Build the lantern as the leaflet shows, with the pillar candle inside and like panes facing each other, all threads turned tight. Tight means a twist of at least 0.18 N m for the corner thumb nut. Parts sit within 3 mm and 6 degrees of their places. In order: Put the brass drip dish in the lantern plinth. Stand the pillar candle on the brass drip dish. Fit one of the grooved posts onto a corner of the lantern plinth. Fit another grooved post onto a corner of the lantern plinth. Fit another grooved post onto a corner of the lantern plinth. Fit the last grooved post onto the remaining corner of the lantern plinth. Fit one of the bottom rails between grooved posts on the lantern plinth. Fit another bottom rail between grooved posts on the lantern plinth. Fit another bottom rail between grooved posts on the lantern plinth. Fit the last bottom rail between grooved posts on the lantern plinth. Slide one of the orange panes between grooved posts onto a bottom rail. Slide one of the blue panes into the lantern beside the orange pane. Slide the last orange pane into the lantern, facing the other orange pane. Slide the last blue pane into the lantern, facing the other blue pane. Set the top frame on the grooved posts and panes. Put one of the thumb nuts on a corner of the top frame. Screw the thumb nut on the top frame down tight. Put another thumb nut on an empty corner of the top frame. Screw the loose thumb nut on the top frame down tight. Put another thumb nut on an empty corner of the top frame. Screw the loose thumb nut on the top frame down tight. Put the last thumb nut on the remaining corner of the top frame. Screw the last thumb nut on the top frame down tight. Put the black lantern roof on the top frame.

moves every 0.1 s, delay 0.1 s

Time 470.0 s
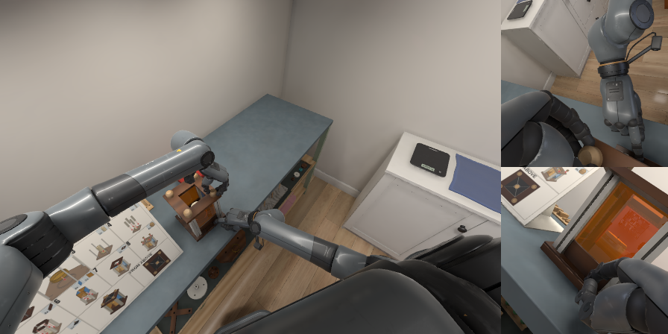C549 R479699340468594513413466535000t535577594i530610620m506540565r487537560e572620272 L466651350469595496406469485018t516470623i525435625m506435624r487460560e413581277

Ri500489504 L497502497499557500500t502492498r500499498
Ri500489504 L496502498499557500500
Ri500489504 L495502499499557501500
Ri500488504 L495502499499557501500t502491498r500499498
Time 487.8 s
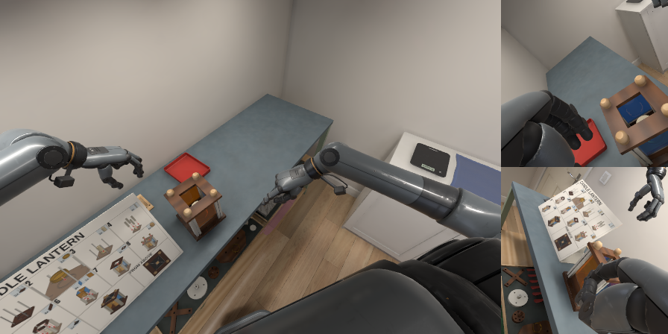C549 R529640338487599499401487489000t535577594i530610621m506540565r487537560e614580277 L407618338500600500441500419040t517481624i526425625m506425625r487460567e375562234

R542449504500484495500 L439506485500485500500
R542449504500484495500 L439509484500486500500
R541449503500484494500 L440511482500487500500
R537454503501486495500 L441513481500487500500
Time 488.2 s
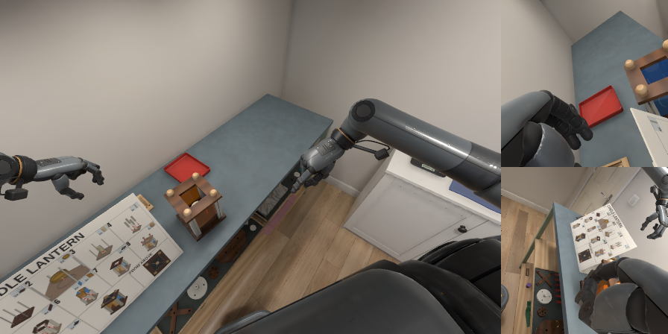C549 R548618339496600498406496466000t535577594i530610621m506540565r487537560e618567278 L380621332501600500460500408040t517481624i526425625m506425625r487460567e373558223

R532460503501488496500 L441515480499486501500e500497488
R524471502500492497500 L443517478499487501500e500498491
R516480502499497499500 L445519475500487500500e500501492
R509489501 L447522473500487500500e501504492
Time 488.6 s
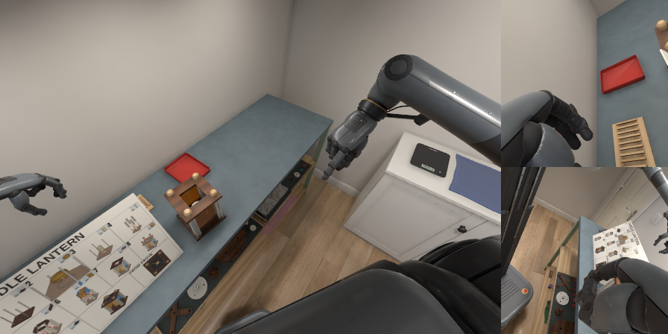C549 R562601340503600500413502450000t535577594i530610621m506540565r487537560e619560278 L354627323500600500480500402040t517481624i526425625m506425625r487460567e373557218

L449524470500488500500e501506495
L452526467500489500500
L455527464500490500500
L460529459499492500500
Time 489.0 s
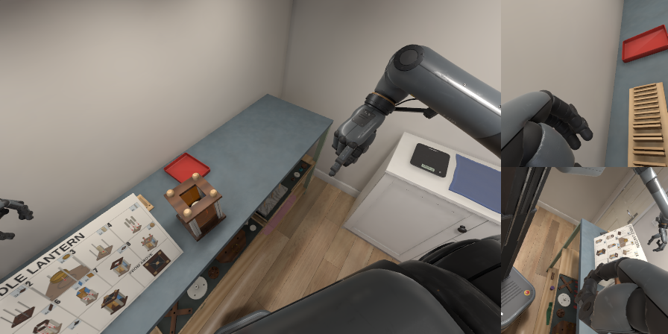C549 R565599340503600499414502450000t535577594i530610621m506540565r487537560e619560278 L329639307501600500500500400040t517481624i526425625m506425625r487460567e374562215

L466530456
L473531452500498501500
L479531449
L486530445
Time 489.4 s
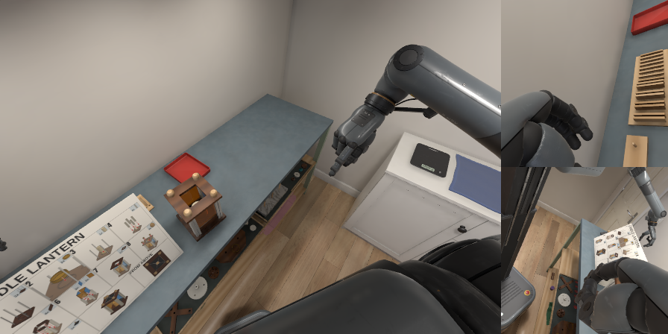C549 R565599340503600499414502450000t535577594i530610621m506540565r487537560e620560278 L316650290500600500506500400040t517481624i526425625m506425625r487460567e375567213

L494530444e504509482
R500500500 L501527443500500500500e504504477
L507524442e506501471
L514522442e507498468
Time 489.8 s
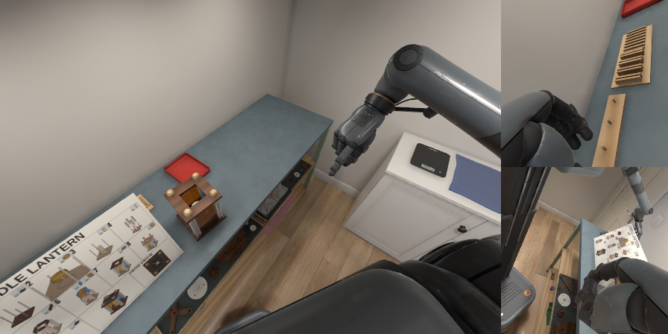C549 R565599340503600499414502450000t535577594i530610621m506540565r487537560e620560278 L312664262500600500506500400040t517481624i526425625m506425625r487460567e378571201

L519520443e508496467
L521516450e511496467
L521512458e513500468
L517508469e512502474
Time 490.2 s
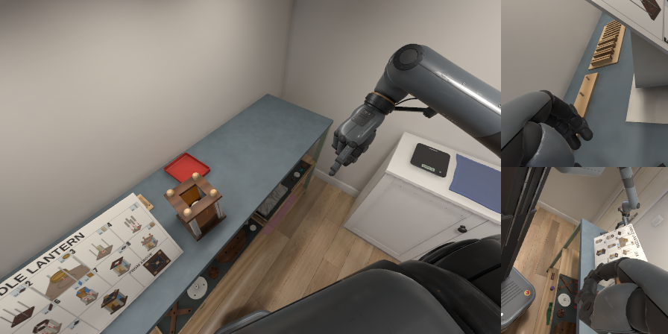C549 R565599340503600499414502450000t535577594i530610621m506540565r487537560e619560278 L320673239500600500506500400040t517481624i526425625m506425625r487460567e382570186

L512506479
L506503490
hold
hold
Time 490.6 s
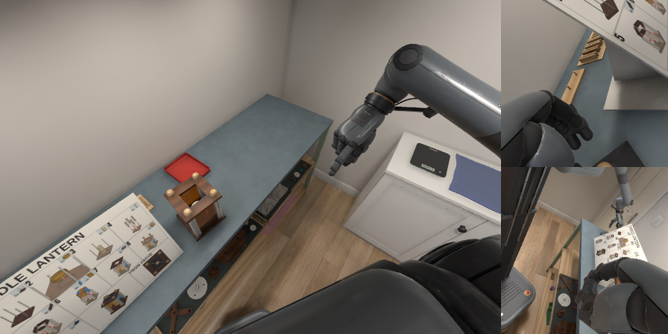C549 R564599340503600499414502450000t535577594i530610621m506540565r487537560e619560278 L325675231500600500506500400040t517481624i526425625m506425625r487460567e384569181

hold
hold
hold
L501499499
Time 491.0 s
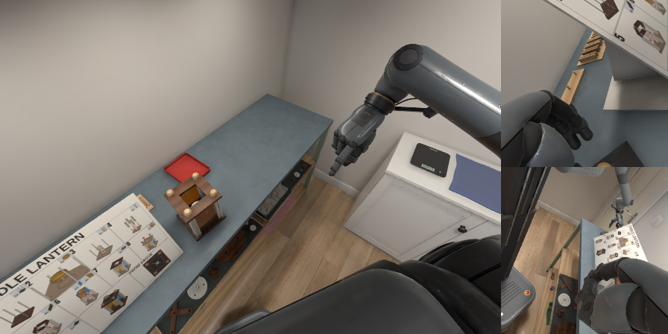C549 R565599340503600499414502450000t535577594i530610621m506540565r487537560e619560278 L325675232500600500506500400040t517481624i526425625m506425625r487460567e384569181

L501499499
L500499499
hold
hold
L500508498500499500500
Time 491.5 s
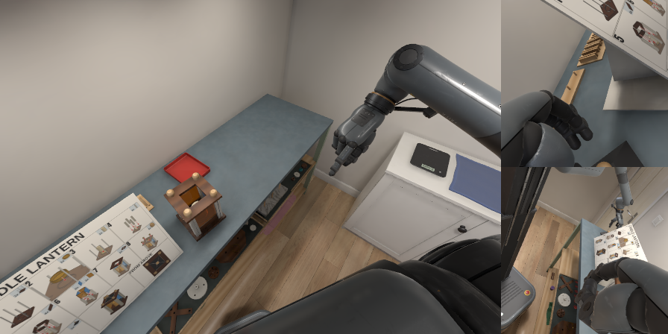C549 R565599340503600499414502450000t535577594i530610621m506540565r487537560e619560278 L325674231500600500506500400040t517481624i526425625m506425625r487460567e384569181

L500515496500498500500
L499519497
L499519498
L500517500
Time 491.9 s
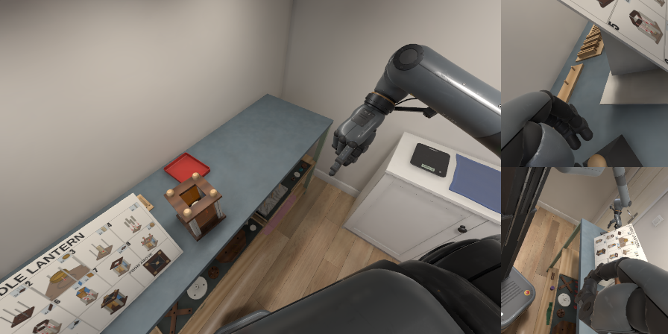C549 R565599340503600499414502450000t535577594i530610621m506540565r487537560e619560278 L325681230500600500507500400040t517481624i526425625m506425625r487460567e386576183

L501513501
L501507500
hold
hold
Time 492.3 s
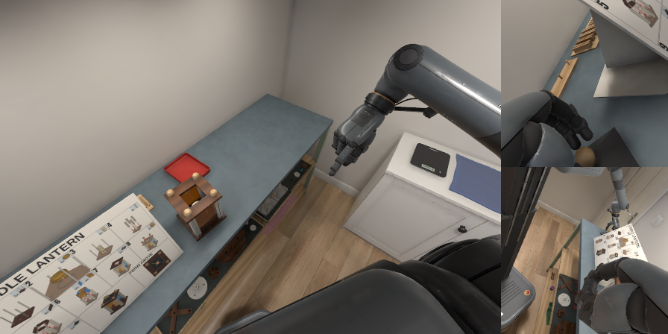C549 R565599340503600499414502450000t535577594i530610621m506540565r487537560e620560278 L325685230500600500507500400040t517481624i526425625m506425625r487460567e386580185

Lt500497500i500504500m500503500
Lt500495500i499506500m500505500
Li499506500
Lt500496500i499507500m500505500
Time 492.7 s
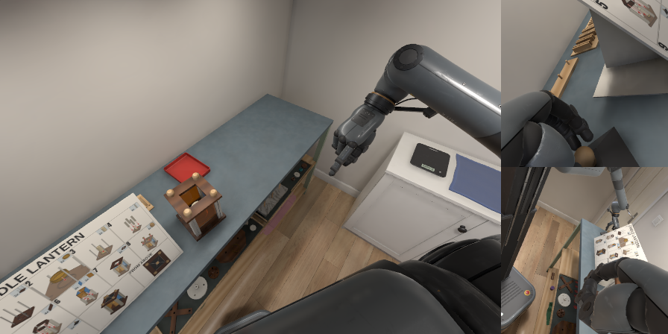C549 R565599340503600499414502450000t535577594i530610621m506540565r487537560e619560278 L325685230500600500507500400033t517478624i526429625m506428625r487460567e386580185

Lt500496500i499507500m500505500
Li499507499m500505500
Lt500496500i499507499m500505500
Lt500496500i499506500m500505500
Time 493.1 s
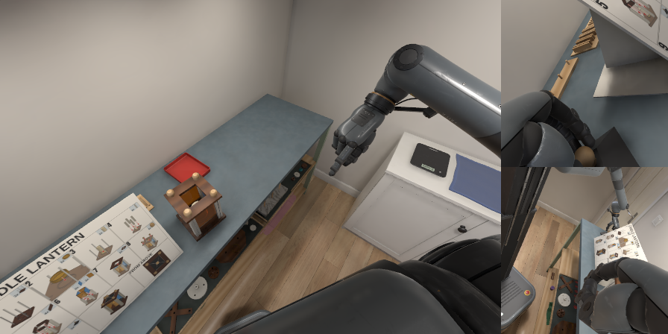C549 R565599340503600499414502450000t535577594i530610621m506540565r487537560e619560278 L325685230500600500507500400022t517474624i525437625m506434625r487460567e386580185

Lt500496500m500505500
Lt500496500i500499500m500505500
Lt500501500m500505500
Lt500494499i500505499m500502499
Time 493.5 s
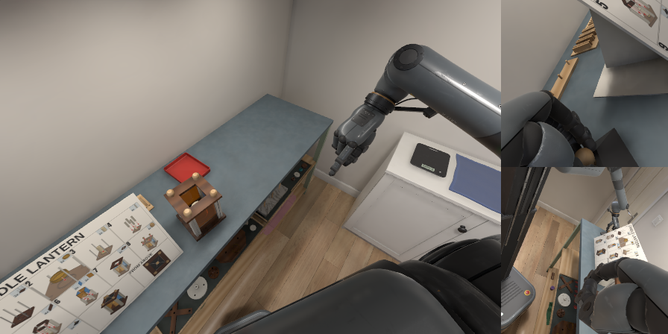C549 R565599340503600499414502450000t535577594i530610621m506540565r487537560e619560278 L325685230500600500507500400016t517472624i525440625m506439625r487460567e386580185

Lt501485495i499510497m500506496r500500497
Lt501483495i499511497
Lt502483495m500507497r500500497
Lt502483495i499509497m500508497r500500497
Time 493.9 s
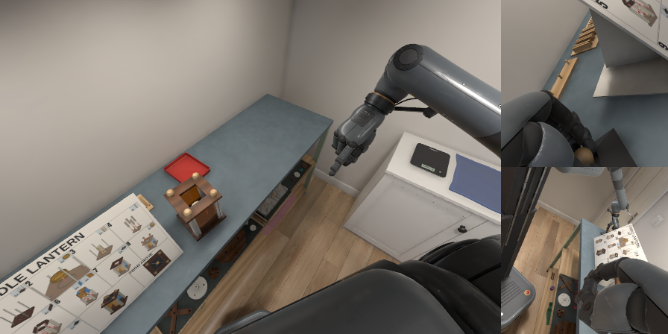C549 R565599340503600499414502450000t535577594i530610621m506540565r487537560e620560278 L325685230500600500507500400012t517469623i524442625m506439624r487459564e386580185

Lt502482495r500500497
Lt502482494i499510496m500509496r500500497
Lr500500497
L500498501t502481493
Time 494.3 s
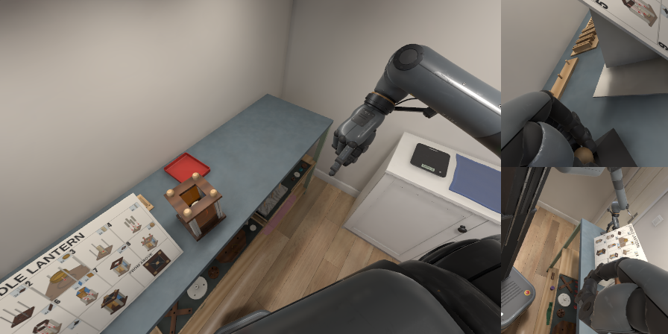C549 R565599340503600499414502450000t535577594i530610621m506540565r487537560e619560278 L325685230500600500507500400012t517469623i524443624m506439624r487459560e386580185

L499488502500501500500r500499497
L496475506500503500500t503480493i499511496m500510495
L492465520500507500500
L488459534500510500500t503479493i499512496m500511495r500499499e486481514
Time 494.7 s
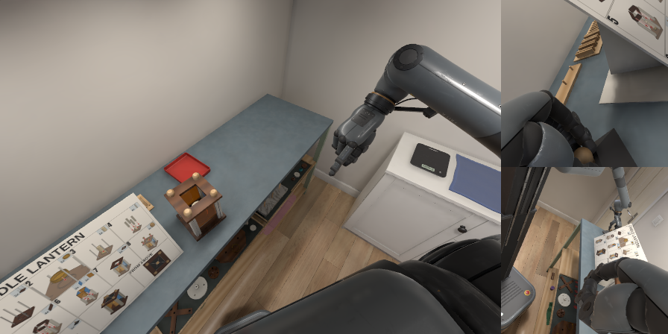C549 R565599340503600499414502450000t535577594i530610621m506540565r487537560e619560278 L323676234500600500502500400011t517469623i524443624m506439624r487459558e384574184

L488458544500511500500t503476491i499513495m500512495e485484520
L490460549500511500500r500499499e488487522
L495461551500510500500e489489522
L500460551500510500500e491491520
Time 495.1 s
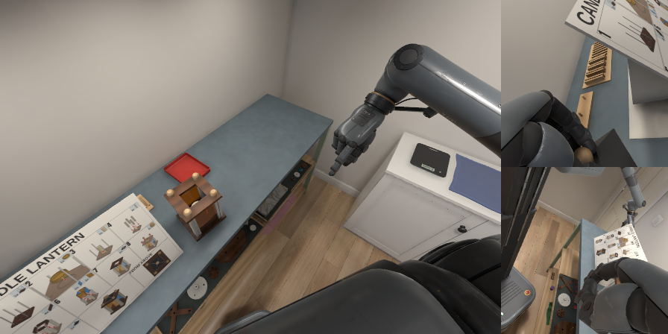C549 R565599340503600499414502450000t535577594i530610621m506540565r487537560e620560278 L319658255500600500485500401011t517469623i524443625m506439624r486457557e379567193

L506460550501510500500e492491518
L510461550501509500500e493490518
L515461549500509500500e494490517
L521462549500510500500e495491516
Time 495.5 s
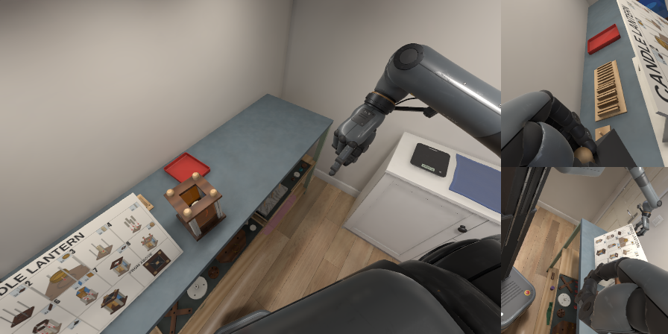C549 R565599340503600499414502450000t535577594i530610621m506540565r487537560e619560278 L322643274500600500473500404011t517469623i524443625m506439624r486457556e376564199

L526464548500510500500e496492515
L530465545501509500500e496493514
L534466543501508500500e497493512
L538469541500509500500
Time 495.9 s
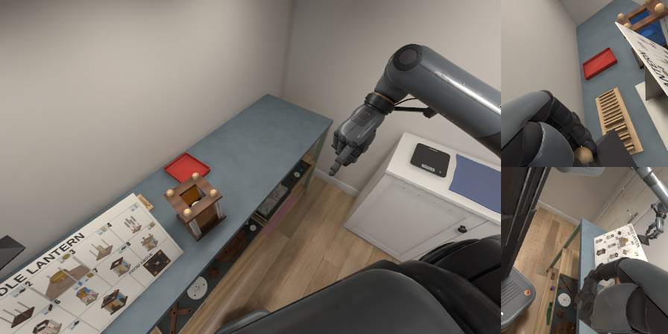C549 R565599340503600499414502450000t535577594i530610621m506540565r487537560e620560278 L335627295500600500459500409011t517469623i524443625m506439624r486457556e375560206

L542471540500509500500
L545474539501508500500
L548477536501508500500
L551480534501508500500
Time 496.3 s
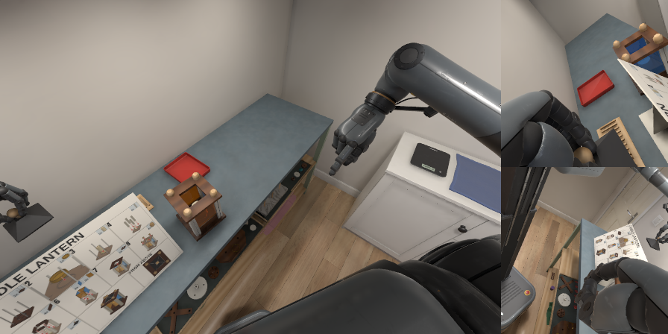C549 R565598340503600499414502450000t535577594i530610621m506540565r487537560e619559278 L354615312500600500448500415011t517469623i524443625m506439624r486457556e374559212

L553484532500507500500e500503518
L555487531500507499500e501505522
L557490529501507499500e502508522
L558495527501507500500e503510524
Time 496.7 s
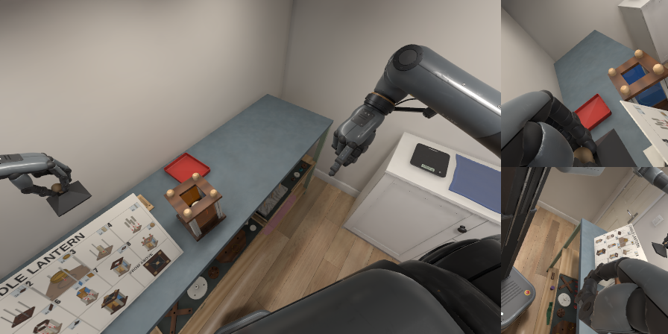C549 R565599340503600499414502450000t535577594i530610621m506540565r487537560e619560278 L381609328501600500437501422011t517469623i524443625m506439624r486457556e374563223

L559499525501506500500e504511526
L560502524501506500500e506512528
L560506522501505500500e508513528
L560510520500504500500e510514529
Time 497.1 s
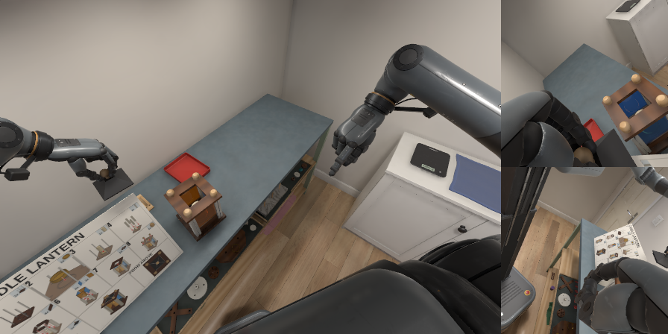C549 R565599340503600499414502450000t535577594i530610621m506540565r487537560e619560278 L407610339500600500431500428011t517469623i524443625m506439624r486457556e377568235

L559516518500503500500e512516528
L558520517t504477492
L556526515
L553531513
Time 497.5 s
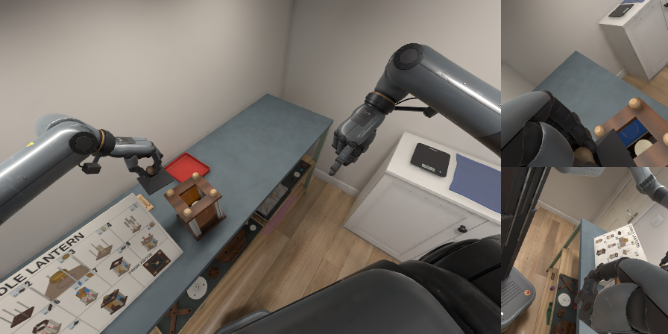C549 R565599340503600499414502450000t535577594i530610621m506540565r487537560e619559278 L433619346500600500429500430011t517469623i524443625m506439624r486457556e383575248

L544532510
L533532507
L520527504
L509520502
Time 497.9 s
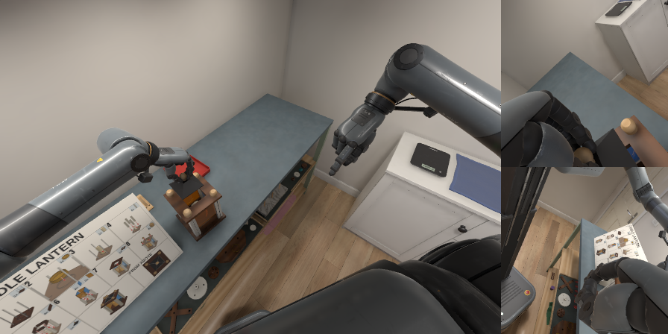C549 R564599340503600499414502450000t535577594i530610621m506540565r487537560e619559278 L448633350500600500429500430011t517469623i524443625m506440624r486457556e390583254

L503511500
hold
hold
hold
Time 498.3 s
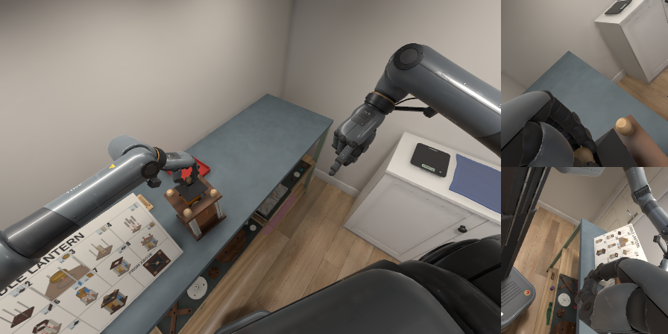C549 R565599340503600499414502450000t535577594i530610621m506540565r487537560e619559278 L449635350500600500429500430011t517469623i524443625m506440624r486457556e392584255

L498506499500500498500
L496513498500500497500
L497516498
L498514498500500499500
